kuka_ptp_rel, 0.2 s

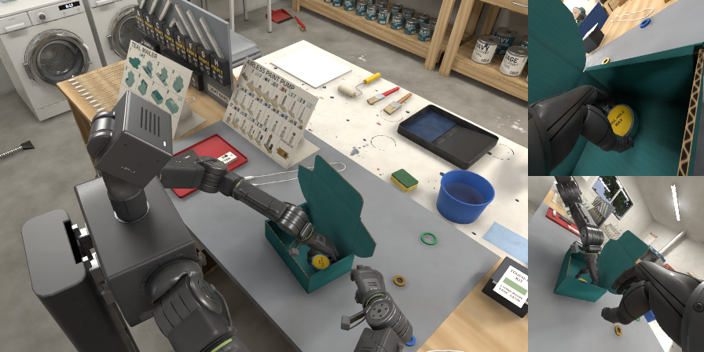R joints 30 76 -36 110 120 -44 -54, 471 -249 198, 17 33 -93, 43 82 37, 34, tips 13 16 104, 17 62 105, 4 62 105, -10 63 102, -23 64 92. L joints 53 17 -80 85 33 -55 39, 528 -53 15, 0 0 -100, -82 58 0, 50, tips 13 -7 105, 18 -71 105, 3 -69 105, -10 -63 102, -23 -65 92. Torso joints 789. Base. Camera 9 -597 1089, 36 62 -69, 86 -51 0

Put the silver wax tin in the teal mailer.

R: GRIP(33.4)
L: GRIP(35.1)
L: SET_thumb({thumb_x -0.8, thumb_y 9.9, thumb_z 1.9})
L: SET_index({index_x 0.6, index_y -6.5, index_z 0.9})
L: SET_middle({middle_x 0.2, middle_y -3.5, middle_z 1.1})
